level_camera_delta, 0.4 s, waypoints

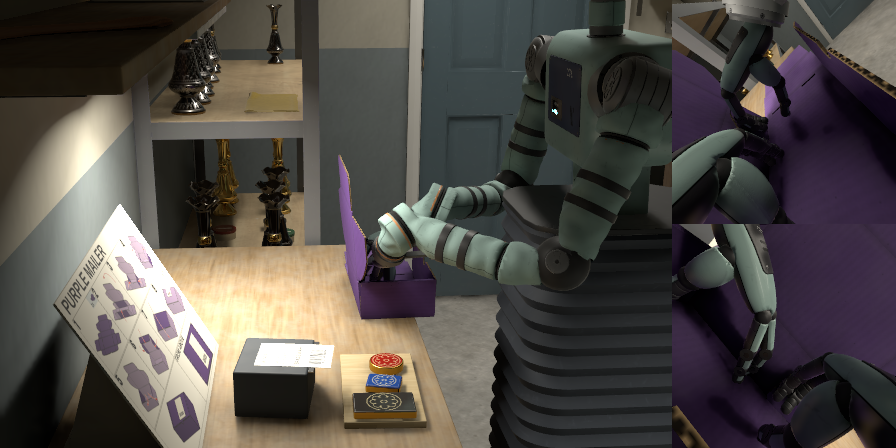R 70 626 1640, -31 95 -7, -93 -31 -20, 23, tips 13 21 104, 18 58 105, 3 55 104. L 79 639 1541, -7 100 0, 38 3 -92, 81, tips 12 10 102, 18 -89 104, 2 -91 105. Base. Camera 1452, 0 30 95, 100 0 0

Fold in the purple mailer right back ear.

R506497503500499499504t500500500i500500500m500507501 L501513500500501499492t504496501i500500500m504502501 B500500500
